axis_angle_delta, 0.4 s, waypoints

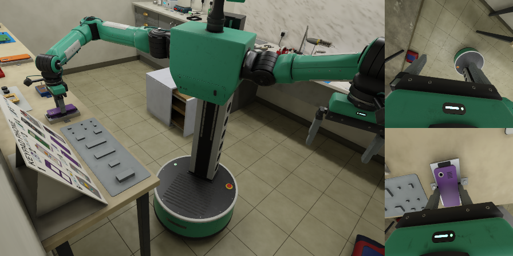R 439 -550 910, 0 1 -100, -37 -93 -1, 47. L 512 497 1191, 0 0 -100, 0 -100 0, 110. Base. Camera 1050 346 1521, -75 -30 -58, -43 90 9

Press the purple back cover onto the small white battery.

right position: 0.0 0.1 -0.8; rotation: -0.38 0.92 0.08 0.2; gripper: 3.7
left position: 0.0 0.0 0.0
base: 0.0 0.0 0.0
